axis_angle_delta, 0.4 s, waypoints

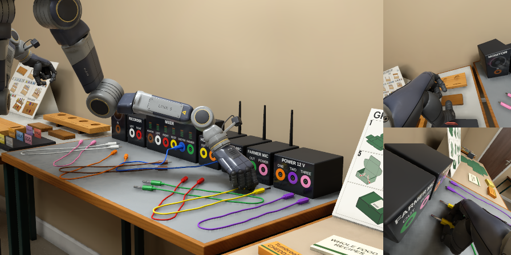R 468 -544 -4, 21 -1 -98, -1 -100 0, 0, tips 18 35 105, 19 57 106, 7 44 71, -10 40 63, -21 40 57. L 356 419 213, 21 -13 -97, -92 -36 -15, 12, tips 17 -28 106, 17 -66 108, 6 -43 74, -10 -40 66, -21 -39 60. Base. Camera -678 -1670 504, 63 75 -20, 76 -64 0

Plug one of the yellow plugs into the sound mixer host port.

right position: 0.0 0.0 1.5; gripper: 0.1; thumb: 0.3 2.4 -1.5; index: 0.5 -2.2 -1.5; middle: 0.0 0.0 -0.5; ring: 0.0 0.0 -0.4; little: 0.0 0.0 -0.3
left position: 0.0 0.0 0.0; rotation: 0.17 0.12 -0.98 0.4; gripper: 1.3; thumb: 0.0 0.1 0.0; index: 0.0 0.1 0.0; middle: 0.0 0.0 0.1; ring: 0.0 0.0 -0.1; little: 0.0 0.0 -0.1
base: 0.0 0.0 0.1
